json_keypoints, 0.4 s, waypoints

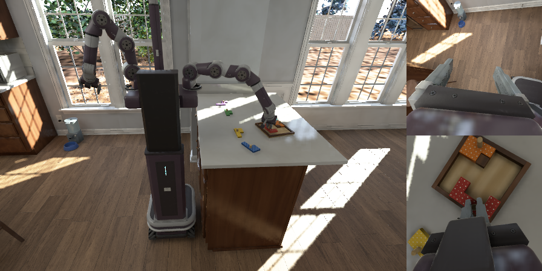R -9 -736 64, 47 -33 -82, -56 -83 0, 13. L 102 483 308, 57 37 -73, 8 -91 -40, 94. Base. Camera -1306 -164 769, 86 -6 -51, -7 -100 1
{"right": {"points": [-65.1, -697.4, 162.4, 0.9, -722.6, 64.0, -18.0, -750.3, 64.1]}, "left": {"points": [32.9, 439.3, 395.4, 106.2, 431.4, 284.9, 97.5, 535.5, 330.6]}, "base": [0.0, 0.0, 0.000]}

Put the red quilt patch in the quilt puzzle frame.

{"right": {"points": [-64.2, -700.9, 159.4, -1.8, -730.5, 60.8, -13.3, -747.4, 60.7]}, "left": {"points": [32.7, 439.3, 395.6, 105.9, 431.4, 285.0, 97.3, 535.5, 330.6]}}
